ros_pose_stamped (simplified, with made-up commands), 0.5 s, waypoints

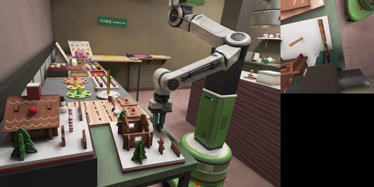R 556 271 25, 0 0 -100, -100 9 0, 21. Base. Camera 927 888 404, -38 -87 -31, -92 38 7
pose: {position: {x: 0.5558, y: 0.2707, z: 0.0254}, orientation: {x: -0.676, y: 0.737, z: -0.001, w: 0.001}}
gripper: {position: 0.0209}
base: {forward: 0.0000, left: 0.0000, turn_left: 0.000}

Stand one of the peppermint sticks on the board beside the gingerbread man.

pose: {position: {x: 0.5615, y: 0.2559, z: 0.0721}, orientation: {x: -0.676, y: 0.737, z: 0.000, w: 0.001}}
